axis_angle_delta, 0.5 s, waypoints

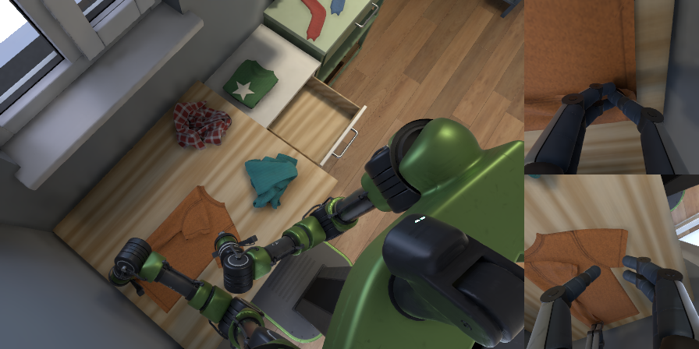R 301 104 878, 2 2 -100, -90 44 -1, 30, tips 0 -24 145, 12 23 147, -12 23 147. L 504 341 788, 0 0 -100, 26 97 0, 0, tips 0 3 145, 12 -3 147, -12 0 145. Base. Camera 210 106 1918, 15 -24 -96, -79 -61 3

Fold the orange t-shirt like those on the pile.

right gripper: 3.0; thumb: 0.0 0.0 0.0; index: 0.0 0.1 0.0; middle: 0.0 0.0 0.0
left position: -0.1 0.0 -0.3; rotation: 0.06 0.05 1.00 0.9; gripper: 3.5; thumb: 0.0 2.5 0.1; index: 0.0 -2.3 -0.1; middle: 0.0 -2.6 0.1
base: 0.0 0.0 0.0
